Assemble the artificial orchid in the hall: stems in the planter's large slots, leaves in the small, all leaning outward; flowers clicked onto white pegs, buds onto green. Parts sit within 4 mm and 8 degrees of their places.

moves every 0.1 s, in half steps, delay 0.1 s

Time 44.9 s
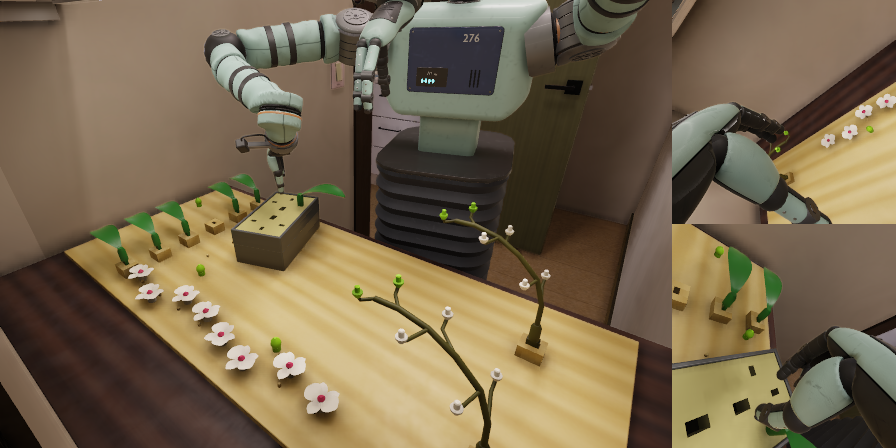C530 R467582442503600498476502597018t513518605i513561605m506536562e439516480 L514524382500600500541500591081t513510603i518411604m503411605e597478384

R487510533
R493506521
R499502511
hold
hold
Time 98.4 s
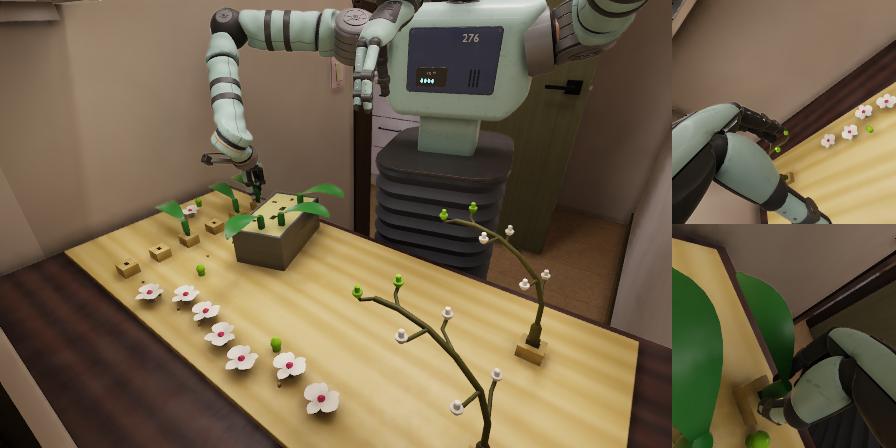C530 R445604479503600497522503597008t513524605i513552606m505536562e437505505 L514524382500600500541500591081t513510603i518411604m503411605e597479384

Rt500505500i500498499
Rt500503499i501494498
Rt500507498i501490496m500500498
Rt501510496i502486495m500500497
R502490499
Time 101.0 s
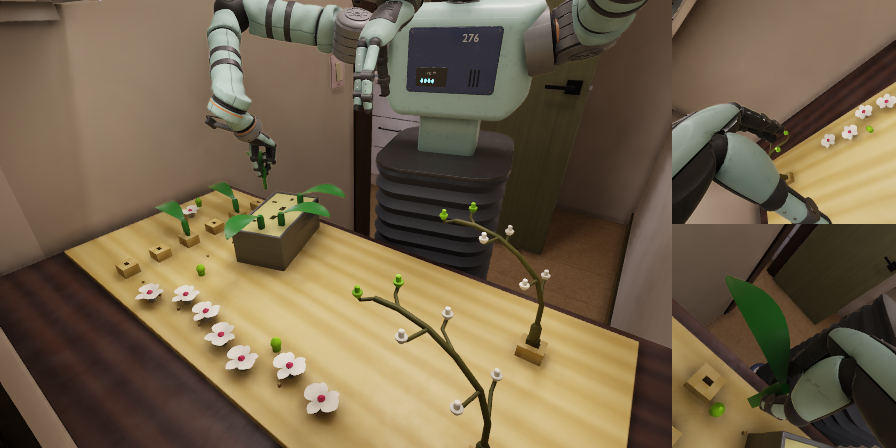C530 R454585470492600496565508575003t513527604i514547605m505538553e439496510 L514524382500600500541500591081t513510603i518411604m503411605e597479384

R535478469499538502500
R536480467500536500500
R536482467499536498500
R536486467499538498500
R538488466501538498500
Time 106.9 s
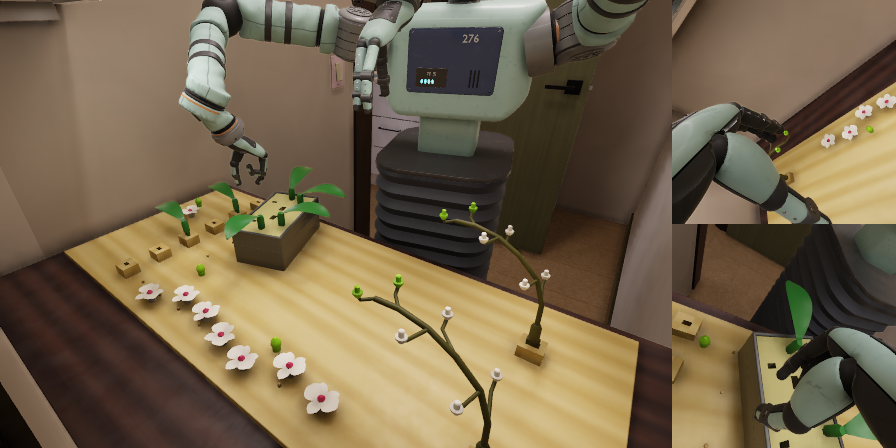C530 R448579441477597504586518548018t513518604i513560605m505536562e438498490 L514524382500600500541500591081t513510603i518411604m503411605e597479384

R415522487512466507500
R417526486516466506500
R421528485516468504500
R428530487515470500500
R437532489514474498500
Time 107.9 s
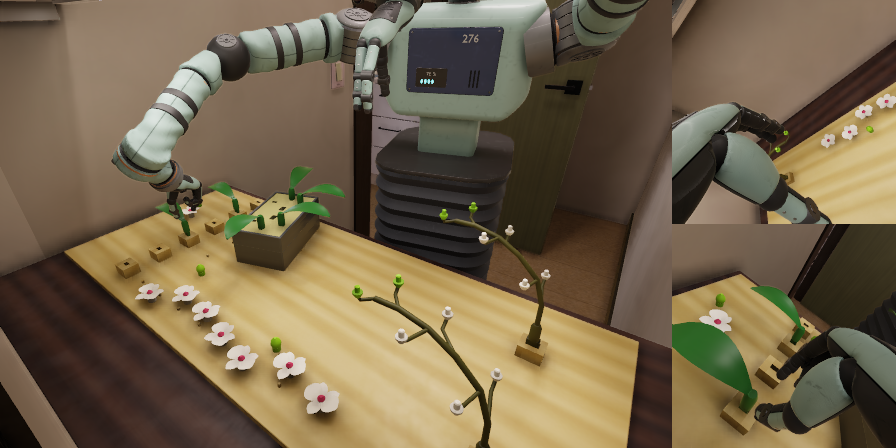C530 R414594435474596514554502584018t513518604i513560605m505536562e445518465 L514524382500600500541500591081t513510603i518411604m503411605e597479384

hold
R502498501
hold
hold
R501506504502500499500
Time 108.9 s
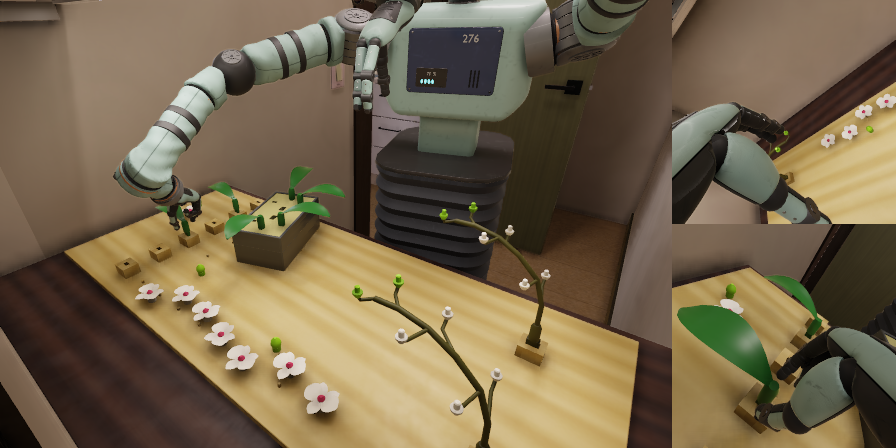C530 R412602437474596515554501584018t513518604i513560605m505536562e447525462 L514524382500600500541500591081t513510603i518411604m503411605e597479384

hold
R502498501
hold
Rt500503500i500499500
Rt500505500i500497500
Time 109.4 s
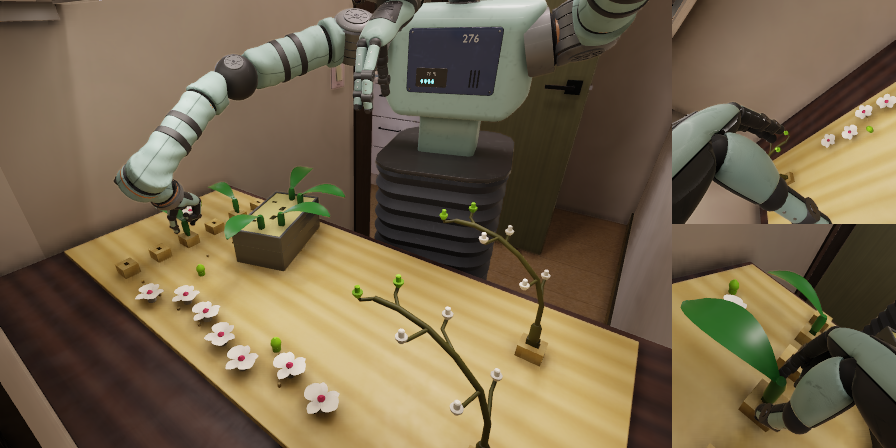C530 R412604437474595515553502585018t513518604i513560605m505536562e448527461 L514524382500600500541500591081t513510603i518411604m503411605e597479384

hold
Rt500504500i500497500
Rt500504500i500497500
Ri500497500
Rt500503500i500497500
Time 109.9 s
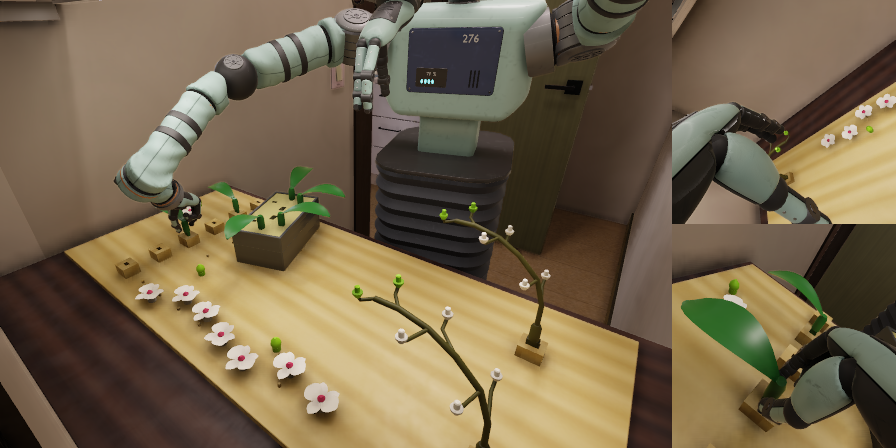C530 R412604437474595515553502585010t513524604i513557605m505536562e448527461 L514524382500600500541500591081t513510603i518411604m503411605e597479384

Rt500504500i500497500
Ri500497500
Rt500504500i500497500
Rt499504500i500496500
Rt500501500i500499500
Rt500505498i500495498m500500499
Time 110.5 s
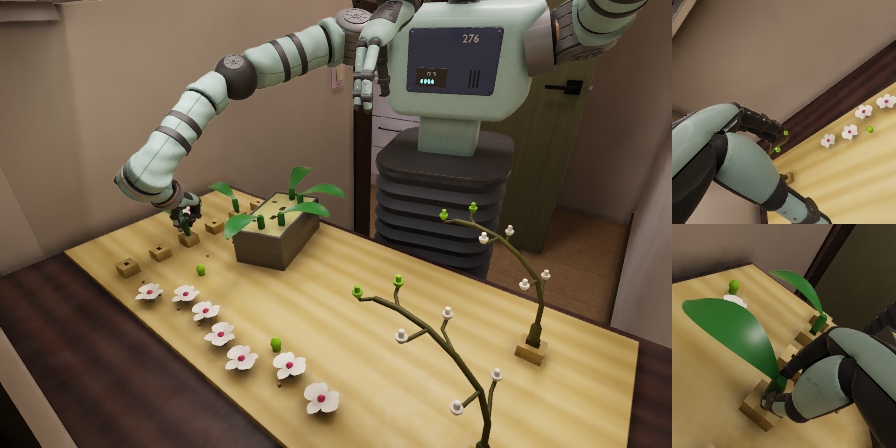C530 R412604437474595515553502585004t513528605i513553605m505536562e448527461 L514524382500600500541500591081t513510603i518411604m503411605e597479384

Rt501509497i501492497m500500497
Rt501510496i502491497
R503490503t501510497i502491498m500500497
R503482503m500500497
R503474503i501491497e497482497
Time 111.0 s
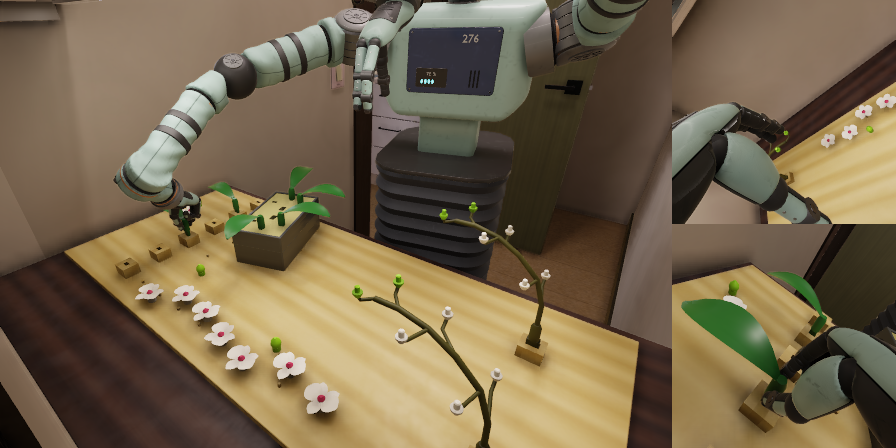C530 R412603437474595515553502584002t513530604i514552605m505537559e448527462 L514524382500600500541500591081t513510603i518411604m503411605e597479384

R502468501m500500497
R504466501
R505468503
R503480503m500500498
hold
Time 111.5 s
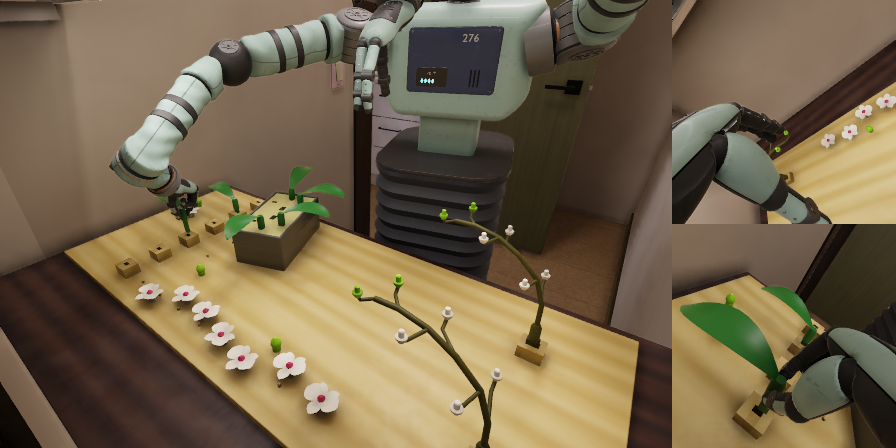C530 R412596437474595514553502585001t513530604i514551605m505537556e446520464 L514524382500600500541500591081t513510603i518411604m503411605e597478384

hold
R511484501501496502500m500501498
R518470499501490504500
R538460493499486504500
R559454489500482506500
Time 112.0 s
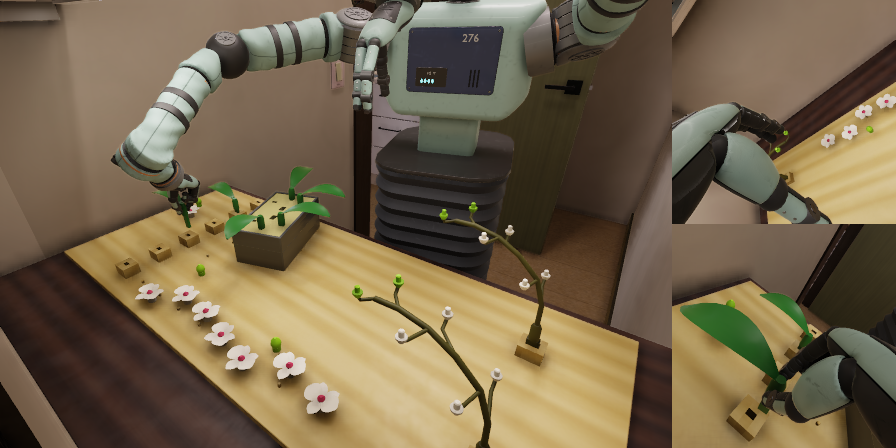C530 R414592436471595513549502587001t513530604i514551605m505538553e445516465 L514524382500600500541500591081t513510603i518411604m503411605e597478384

R577454484500478506500
R588456479502478506500
R593460477504482505500
R597466476506484505500e521466463
R593474475507488504500
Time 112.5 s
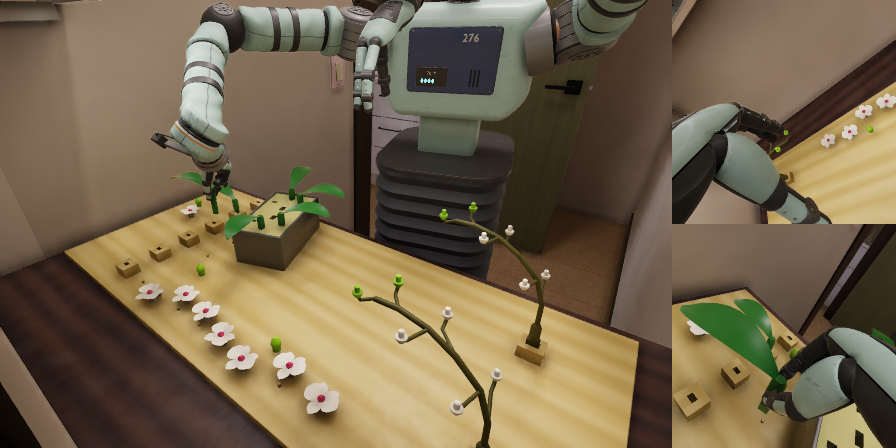C530 R436581431464593508531504595001t513531604i514551605m505538553e444504467 L514524382500600500541500591081t513510603i518411604m503411605e597478384

R583484478507492502500
R570496482506494500500
R554504486506496498500
R533510493504498499500
R516512498502500499500
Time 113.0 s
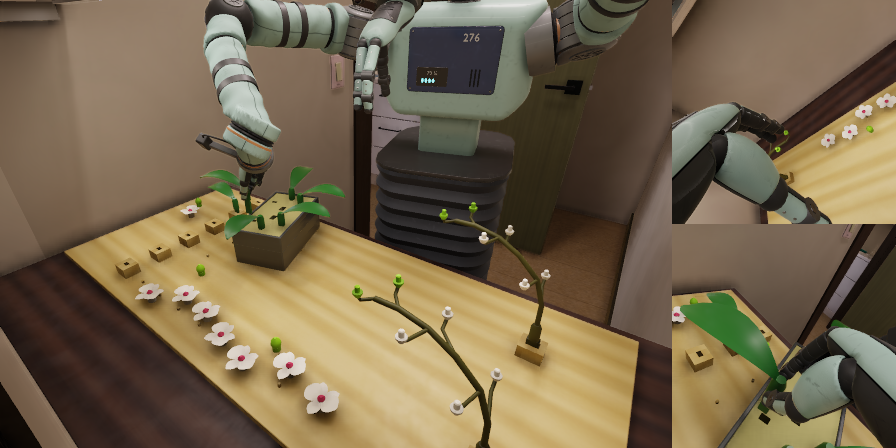C530 R454580426461592510525499597001t513531604i514551605m505538553e450501456 L514524382500600500541500591081t513510603i518411604m503411605e597478384

R504508501
R502500501
hold
hold
R502500499
R501504498500498500500
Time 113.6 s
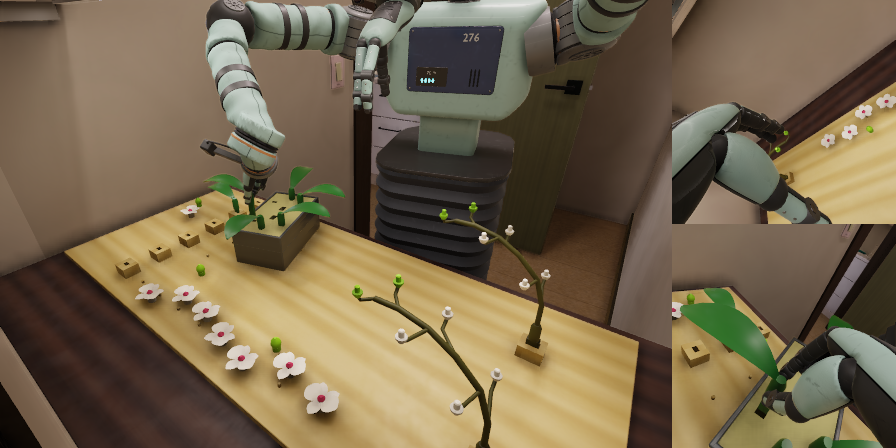C530 R455582425462592511525499597001t513531604i514551605m505538553e451502454 L514524382500600500541500591081t513510603i518411604m503411605e597478384

R502504501
R504504505
R504506505
R504506505
R503508503
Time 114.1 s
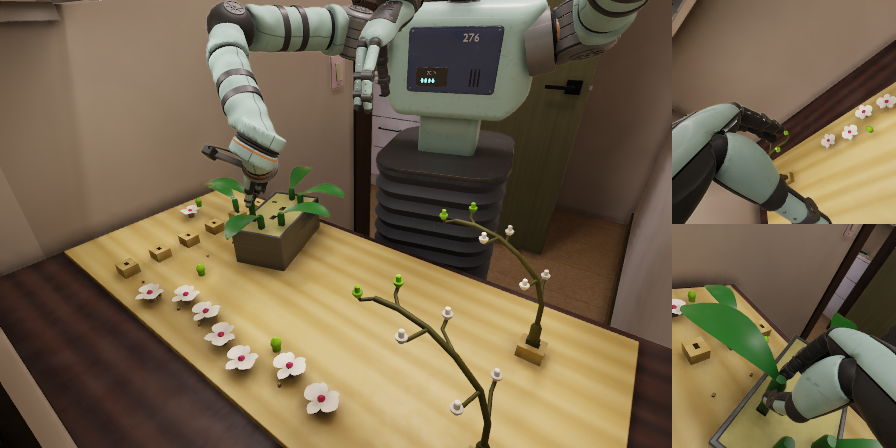C530 R455584426462592511524499597001t513531604i514551605m505538553e451504454 L514524382500600500541500591081t513510603i518411604m503411605e597478384

R502508499
R502506499
hold
hold
hold
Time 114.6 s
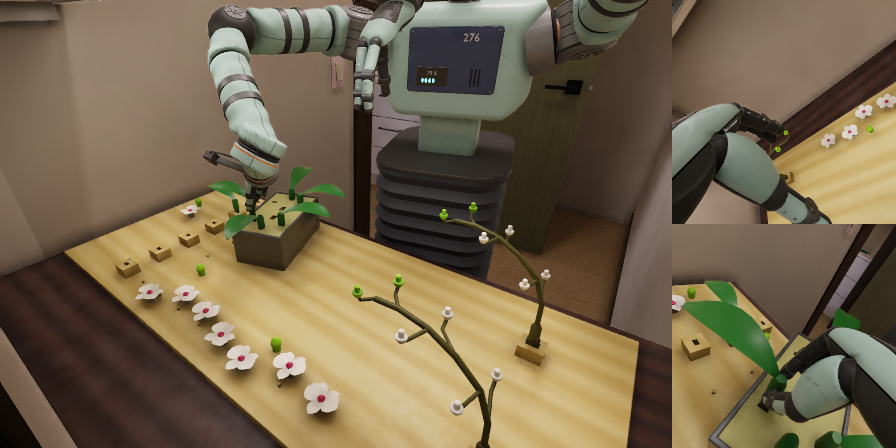C530 R455586426462592511524499597001t514531604i514551604m505538553e451506454 L514524382500600500541500591081t513510603i518411604m503411605e597478384

R501506502
R501516502
R501522502
R502522501
R502518501
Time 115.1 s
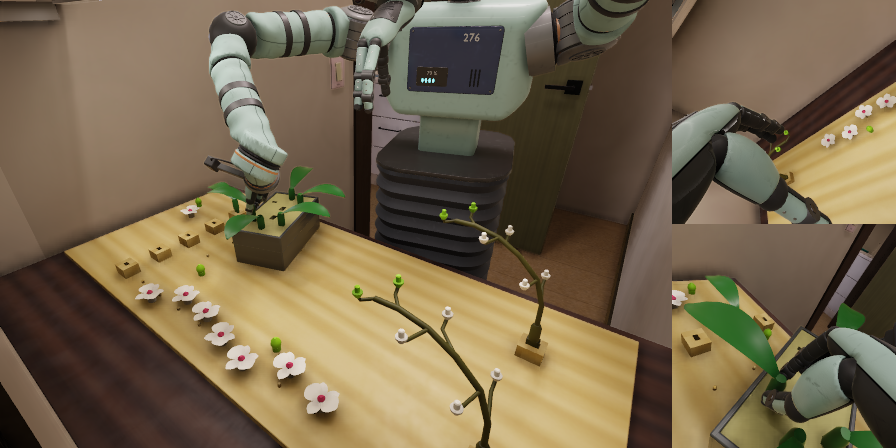C530 R455589426462592511524499597001t514531604i514551604m505538553e452508453 L514524382500600500541500591081t513510603i518411604m503411605e597478384

R501512502
hold
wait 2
Rt500504499i500496499
R503496503t500501500i500500501
Rt500499500i500501500
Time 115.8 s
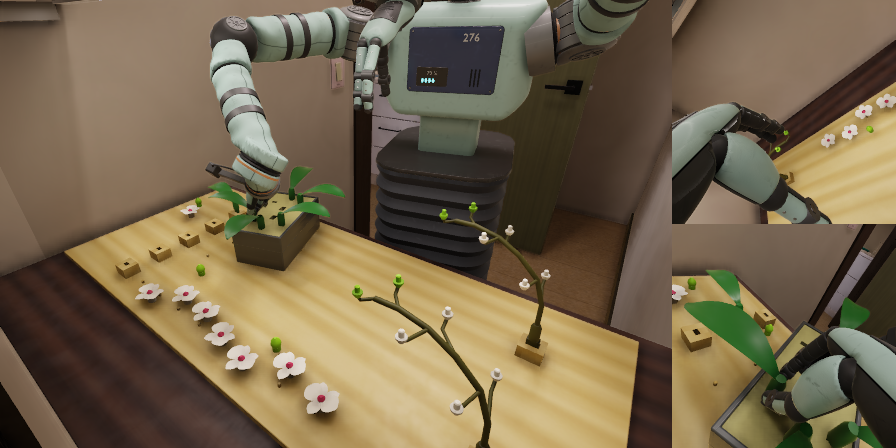C530 R455592426462592511524499597002t514530604i513551605m505538553e452510453 L514524382500600500541500591081t513510603i518411604m503411605e597478384

R501498502t500498500i500501500
Ri500502499
Rt500497500i500503500
Rt500491500i500508500m500499504
Rt499491500m500500505
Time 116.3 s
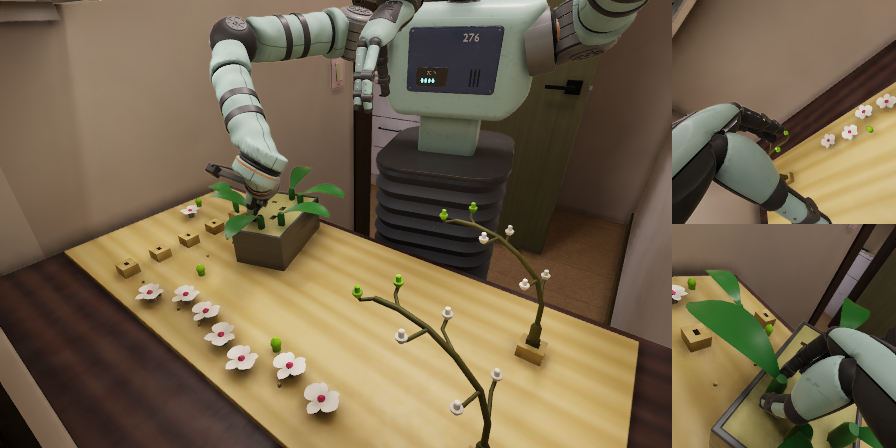C530 R455592426462592511524499597007t514527604i513555605m505538553e452510453 L514524382500600500541500591081t513510603i518411604m503411605e597478384

Ri500504500m500500506
Rt499496500m500500505
Rm500500504
R504494501m500499503
R508482500
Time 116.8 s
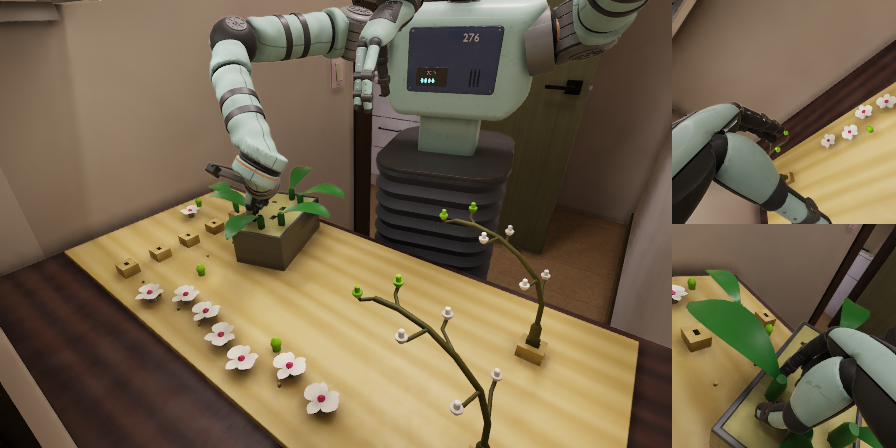C530 R455592426462592511524499597017t513519604i513560605m505537561e452510453 L514524382500600500541500591081t513510603i518411604m503411605e597478384

R515468500
R519454509499496498500m500500501
R517446524497494497500
R501454554495490497500i499501500
R482472582494486495500
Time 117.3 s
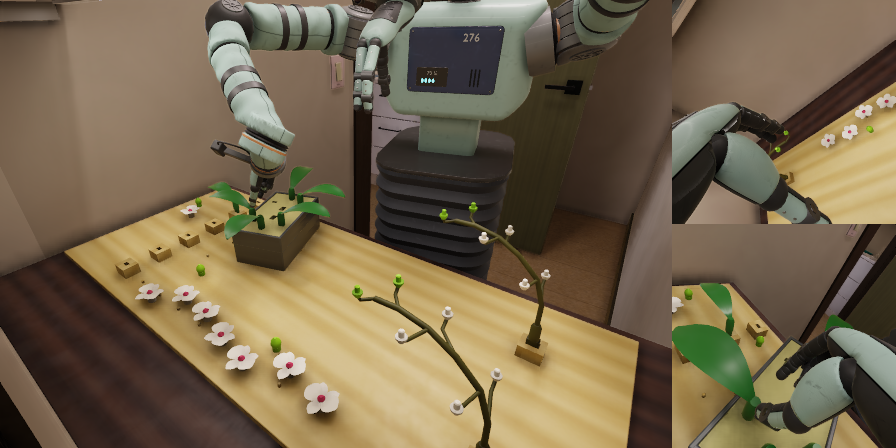C530 R458582429463592507520500598017t513518604i513560605m505536562e450503456 L514524382500600500541500591081t513510603i518411604m503411605e597478384

R468494592494486495500
R458510591496488495500
R454522586496490495500
R454528578499492496500
R457532568501494498500
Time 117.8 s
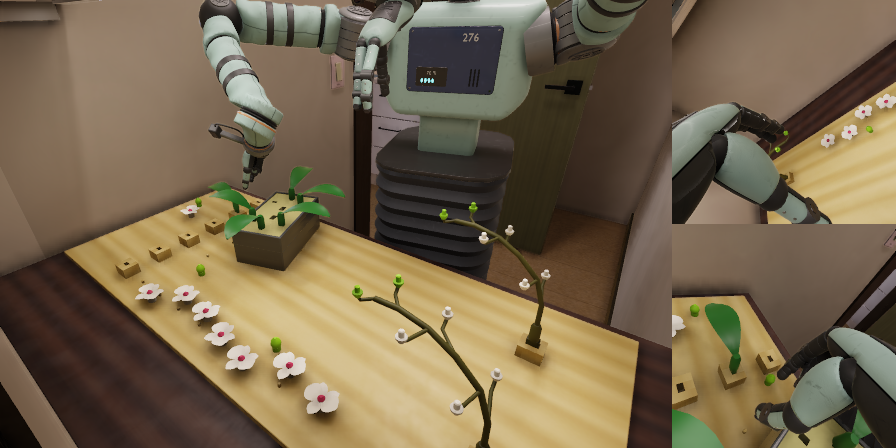C530 R447584452467594498509505600018t513518604i512561605m506536562e440500481 L514524382500600500541500591081t513510603i518411604m503411605e597478384

R463534559502494499500
R469532544
R476528532
R485522519
R492516509500498500500
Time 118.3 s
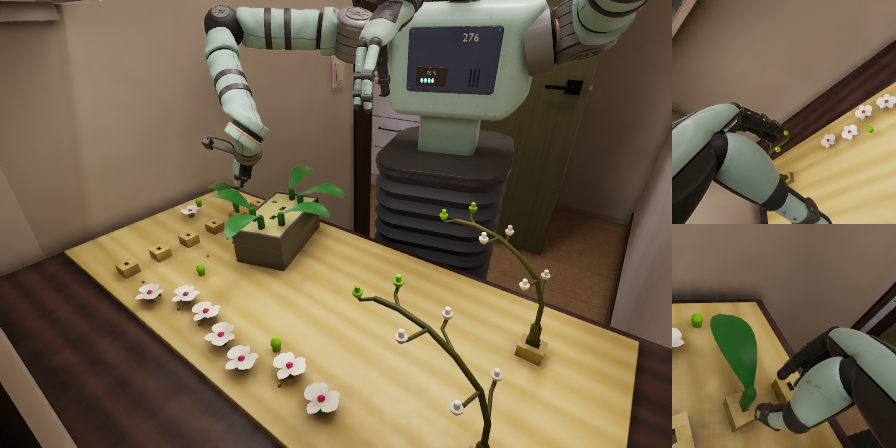C530 R438593465468595498505504600018t513518604i512561605m506536562e437504493 L514524382500600500541500591081t513510603i518411604m503411605e597478384

hold
R502498501
hold
hold
R500508500
R496518499500502500500
